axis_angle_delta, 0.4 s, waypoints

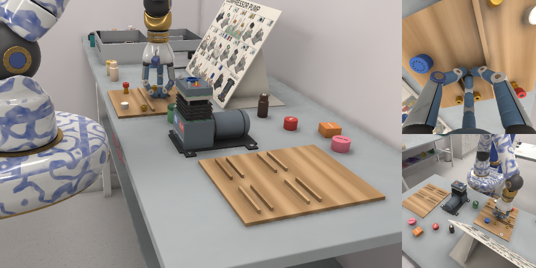R 404 319 23, 1 0 -100, -69 73 -1, 10, tips 0 -13 147, 11 7 147, -11 6 147. Base. Camera 167 -825 406, 28 87 -40, 96 -29 3

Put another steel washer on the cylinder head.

position: -0.1 0.0 0.0; rotation: 0.51 0.83 0.22 0.2; gripper: 0.0; thumb: 0.0 0.9 -0.1; index: -0.6 -0.4 0.0; middle: 0.7 -0.4 0.0
base: 0.0 0.0 0.0
